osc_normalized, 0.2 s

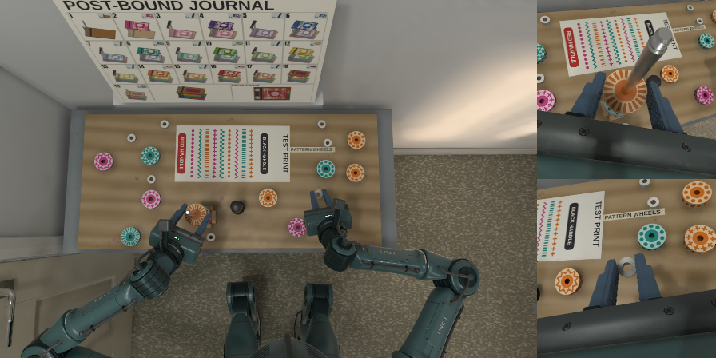R 505 -95 119, 71 11 -70, 15 -99 0, 22. L 453 220 210, 65 -30 -70, -41 -91 0, 51. Base. Camera 411 47 1185, 13 -1 -99, -1 -100 1

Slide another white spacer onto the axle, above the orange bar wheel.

[-0.077, 0.289, 0.206, -0.002, -0.001, 0.221, 0.99, 0.002, 0.005, -0.174, 0.000, 0.000, 0.000, 0.24, 0.000, 0.000, 0.000]
